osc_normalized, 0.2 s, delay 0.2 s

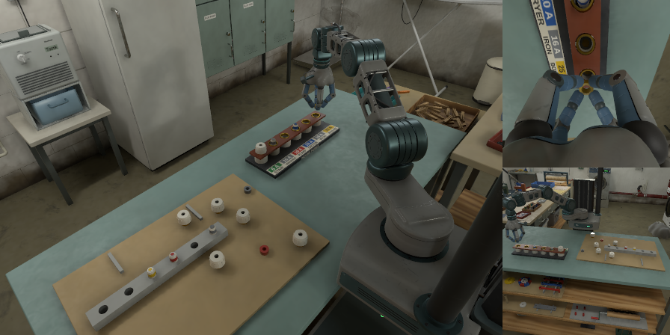R 619 -387 108, 0 0 -100, 65 -76 0, 20, tips 0 -19 157, 19 0 157, 0 20 157, -20 0 157. Base. Camera -38 634 771, 56 -53 -64, -72 -69 -4

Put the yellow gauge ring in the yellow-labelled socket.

[0.005, 0.002, -0.073, 0.000, 0.000, 0.000, 0.93, 0.000, 0.000, 0.000, 0.000, 0.000, 0.000, 0.000, 0.000, 0.000, 0.000, 0.000, 0.000, 0.000, 0.000, 0.000]
